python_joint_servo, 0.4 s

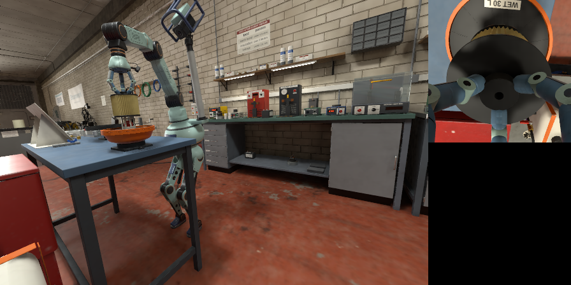R joints -30 27 67 -5 78 -34, 497 278 1122, 1 0 -100, 43 90 1, 33, tips 0 -25 145, 21 12 145, -21 12 145. Torso joints 272. Base. Camera 892 1106 1008, -77 -61 -18, -61 79 -7
arm.servo_j([-0.525, 0.480, 1.165, -0.079, 1.363, -0.592])
arm.gripper.move(0.033)
arm.move_thumb(0.000, -0.025, 0.145)
arm.move_index(0.021, 0.012, 0.145)
arm.move_middle(-0.021, 0.012, 0.145)
torso.move(0.272)
base.move(0.000, 0.000, 0.000)

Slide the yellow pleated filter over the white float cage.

arm.servo_j([-0.520, 0.494, 1.245, -0.080, 1.267, -0.590])
arm.gripper.move(0.018)
arm.move_thumb(0.000, -0.013, 0.140)
arm.move_index(0.006, 0.002, 0.138)
arm.move_middle(-0.005, 0.002, 0.137)
